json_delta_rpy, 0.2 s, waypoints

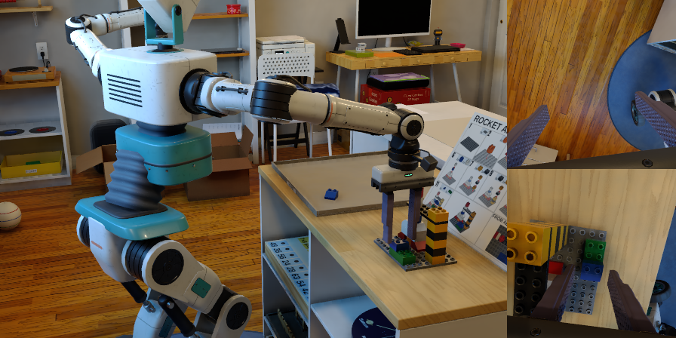R 219 -674 58, 0 -1 -100, -89 45 0, 50. L 383 503 239, 0 0 -100, 0 -100 0, 128. Base. Camera -853 -1387 640, 63 71 -32, 74 -67 -3

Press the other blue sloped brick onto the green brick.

{"right": {"position": {"x": -0.4, "y": 8.1, "z": 30.0}, "rotation": {"roll": 0.0, "pitch": 0.0, "yaw": -1.0}}, "left": {"position": {"x": 0.0, "y": 0.0, "z": -0.3}}}
